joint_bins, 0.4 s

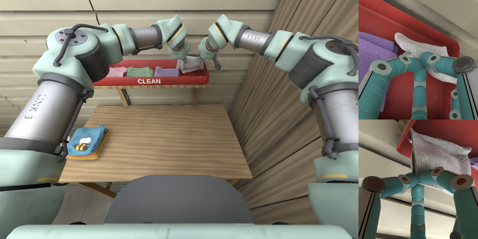R joints 105 23 -97 73 -134 65 130, 774 -118 449, 78 11 -61, -8 99 7, 2, tips 0 -9 143, 12 2 142, -5 2 141. L joints 107 6 -102 61 -130 64 17, 774 -13 450, 78 -13 -61, 48 -50 72, 0, tips 0 12 145, 0 -2 140, -9 -2 144. Torso joints 427. Base. Head 0 48. Camera 107 -1 700, 66 0 -75, 0 -100 0

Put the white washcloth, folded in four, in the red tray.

131 124 128 118 155 148 103 50 128 128 128 128 128 128 128 128 128 129 124 131 116 156 148 100 58 128 128 128 128 128 128 128 128 128 128 128 128 128 128 128
